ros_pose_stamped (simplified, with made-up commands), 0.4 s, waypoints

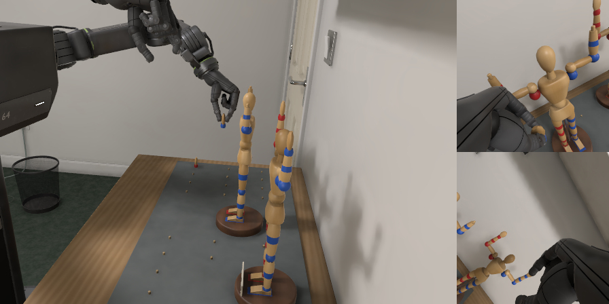R 539 -168 456, 38 -18 -91, 91 25 33, 18, tips 13 18 105, 13 61 105, 5 36 62, -9 34 55, -18 33 50. L 580 128 268, 5 -34 -94, -99 -15 0, 0, tips 13 -30 104, 13 -48 106, 6 -37 54, -8 -35 49, -18 -35 44. Base. Camera 769 -742 538, -18 91 -38, 97 22 6
right_pose: {position: {x: 0.5388, y: -0.1683, z: 0.4558}, orientation: {x: 0.611, y: 0.762, z: 0.050, w: 0.207}}
right_gripper: {position: 0.0179}
right_thumb: {thumb_x: 0.0126, thumb_y: 0.0180, thumb_z: 0.1047}
right_index: {index_x: 0.0129, index_y: 0.0608, index_z: 0.1054}
right_middle: {middle_x: 0.0054, middle_y: 0.0363, middle_z: 0.0622}
right_ring: {ring_x: -0.0085, ring_y: 0.0340, ring_z: 0.0553}
right_little: {little_x: -0.0179, little_y: 0.0328, little_z: 0.0499}
left_pose: {position: {x: 0.5795, y: 0.1278, z: 0.2679}, orientation: {x: 0.746, y: -0.642, z: 0.132, w: 0.113}}
left_gripper: {position: 0.0000}
left_thumb: {thumb_x: 0.0126, thumb_y: -0.0301, thumb_z: 0.1044}
left_index: {index_x: 0.0134, index_y: -0.0476, index_z: 0.1055}
left_middle: {middle_x: 0.0057, middle_y: -0.0375, middle_z: 0.0545}
left_ring: {ring_x: -0.0082, ring_y: -0.0352, ring_z: 0.0486}
left_little: {little_x: -0.0182, little_y: -0.0348, little_z: 0.0436}
base: {forward: 0.0000, left: 0.0000, turn_left: 0.000}

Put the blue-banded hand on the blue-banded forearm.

right_pose: {position: {x: 0.5389, y: -0.1689, z: 0.4557}, orientation: {x: 0.611, y: 0.762, z: 0.050, w: 0.207}}
right_gripper: {position: 0.0182}
right_thumb: {thumb_x: 0.0128, thumb_y: 0.0180, thumb_z: 0.1047}
right_index: {index_x: 0.0128, index_y: 0.0608, index_z: 0.1054}
right_middle: {middle_x: 0.0054, middle_y: 0.0363, middle_z: 0.0620}
right_little: {little_x: -0.0173, little_y: 0.0328, little_z: 0.0493}
left_pose: {position: {x: 0.6163, y: 0.0356, z: 0.3625}, orientation: {x: 0.746, y: -0.642, z: 0.132, w: 0.113}}
left_thumb: {thumb_x: 0.0136, thumb_y: -0.0381, thumb_z: 0.1024}
left_index: {index_x: 0.0146, index_y: -0.0404, index_z: 0.1030}
left_middle: {middle_x: 0.0057, middle_y: -0.0375, middle_z: 0.0544}
left_ring: {ring_x: -0.0083, ring_y: -0.0346, ring_z: 0.0491}
left_little: {little_x: -0.0177, little_y: -0.0341, little_z: 0.0440}
